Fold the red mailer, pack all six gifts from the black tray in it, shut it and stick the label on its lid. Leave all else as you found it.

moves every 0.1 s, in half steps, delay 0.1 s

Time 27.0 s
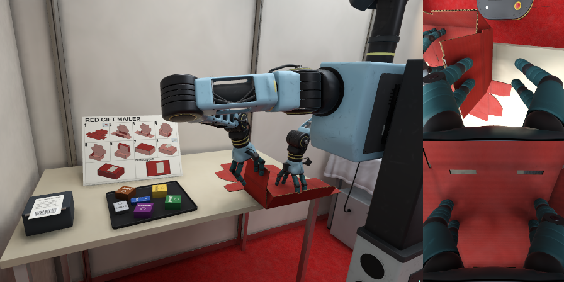C517 R589623486500600500541500409112t519434631i519567631m481567631r481434631e650529511 L540596457532594514414535461060t518538631i519463631m481462631r481538631e484520387

Rm500499500 L506498500
hold
hold
L474506495498500502500t500512500i500486500m500486499r500512500
L444506490498500506500t500524500i500470499m500470498r500524500
Ri500499501 L424492490496500508500t500525500i500468498m500468498r500523501
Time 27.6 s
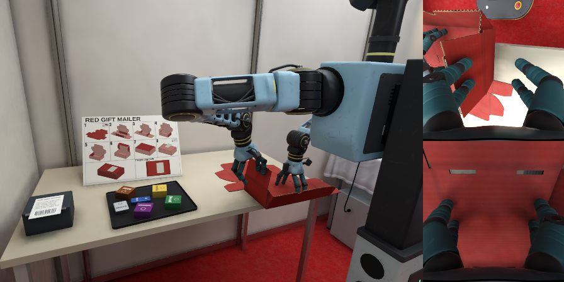C517 R589623486499600500541500409112t519434631i519566631m481566631r481434631e650529511 L540596457531594514414534462064t518541631i519460631m481460631r481540631e484520389

L420472494496502510500i500469493m500480498r500518499
L422450508498508512500i500482494m500492499
Rm500500501 L425438528506516510500i500494498m500501500
L424450556520536503500i500501501m500503501r500502500
L423472580534558493500i500507504
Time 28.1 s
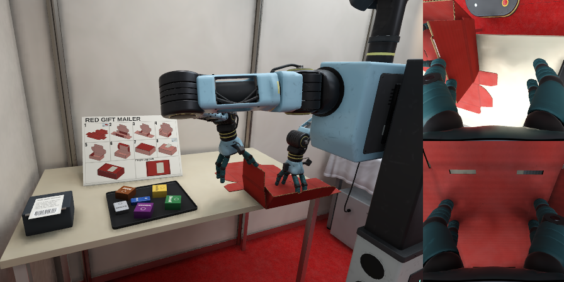C517 R589623486500600500541500409112t519434631i519566631m481566631r481434631e650529511 L524591457526596512411529464112t518566631i519424627m481431630r481565631e485518382

L421492598544574485500i500508503
R504518496502500500500 L421502608553578484500i500507503
R506514496508500502500m500499500 L421508610558578486500
R506512494516500506500i500498501 L425512610564576490500e498520580
R506510492522500511500 L443532600570574492500i500501500
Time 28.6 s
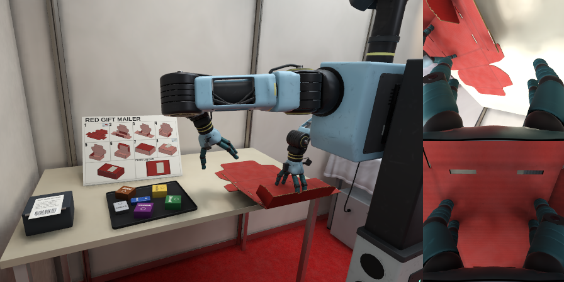C517 R589623486499600501541501409112t519434631i519567631m481567631r481434631e650529511 L509588476542588522410539517112t518566631i519433631m481434631r481566631e484519390

R508508492528500513500 L467554589574572494500
R508506492530500513500 L498580572580570500500
R506506492530500513500m500498501 L522600555586568505500
Rt500502501 L537614545590566507500
R504512496516500506500t500501501i500497501r500504501 L543616539588562507500
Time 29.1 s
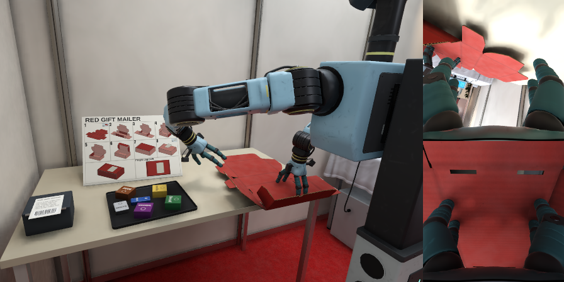C517 R589621485493599515540516410112t519435631i519567631m481567631r481435631e650528511 L503598493561571535436519574112t518566631i519434631m481434631r481566631e486529405

Rm500498501 L535588527566544504500
Ri500497501
L512522504
hold
Rr500503501
